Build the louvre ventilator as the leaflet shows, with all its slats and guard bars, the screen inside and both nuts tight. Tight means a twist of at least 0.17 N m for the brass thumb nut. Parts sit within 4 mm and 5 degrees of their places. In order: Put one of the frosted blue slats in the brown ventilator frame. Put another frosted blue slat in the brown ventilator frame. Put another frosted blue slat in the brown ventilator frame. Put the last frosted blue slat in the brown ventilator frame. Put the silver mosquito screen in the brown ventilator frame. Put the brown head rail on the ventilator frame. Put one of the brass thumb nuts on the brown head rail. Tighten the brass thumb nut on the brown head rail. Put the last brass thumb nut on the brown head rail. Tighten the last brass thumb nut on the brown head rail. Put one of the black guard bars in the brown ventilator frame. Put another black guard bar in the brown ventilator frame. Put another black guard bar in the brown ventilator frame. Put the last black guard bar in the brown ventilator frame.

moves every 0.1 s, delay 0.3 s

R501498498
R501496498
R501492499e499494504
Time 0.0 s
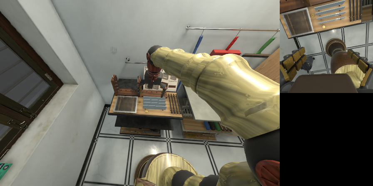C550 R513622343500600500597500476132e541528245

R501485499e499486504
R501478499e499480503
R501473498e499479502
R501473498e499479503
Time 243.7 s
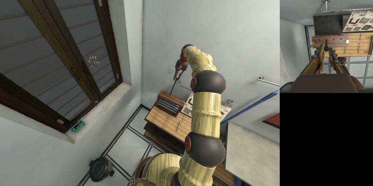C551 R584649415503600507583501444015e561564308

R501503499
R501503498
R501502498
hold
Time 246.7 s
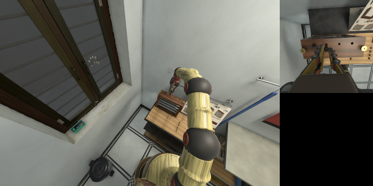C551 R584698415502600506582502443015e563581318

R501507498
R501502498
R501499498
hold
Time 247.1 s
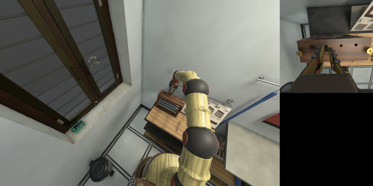C551 R583706415502600506582502443015e563585320

hold
hold
hold
hold
R500498499
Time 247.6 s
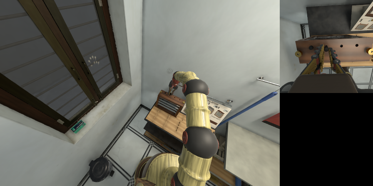C551 R584707415502600506582502443015e564585320

hold
R501497499
R501497499
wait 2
R501500498
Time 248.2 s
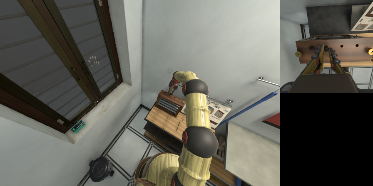C551 R584707415502600506582502443015e563585320

R501502498501499499500
R501504498
R501503498
R501503498
R501503498
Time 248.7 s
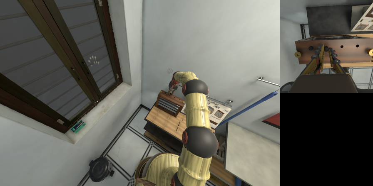C551 R584708415503600507583501444015e563586320

R501503498
R501502498
R501502498
R501502498
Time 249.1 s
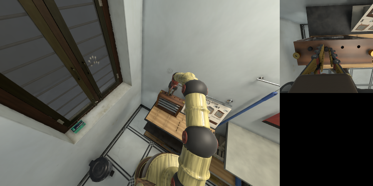C551 R584711415503600507583501444015e563587321

hold
hold
R500497499
hold
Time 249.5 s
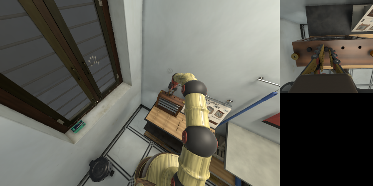C551 R584712415503600507583501444015e564588321

hold
hold
R501498498500500500515
R501498498500500500511
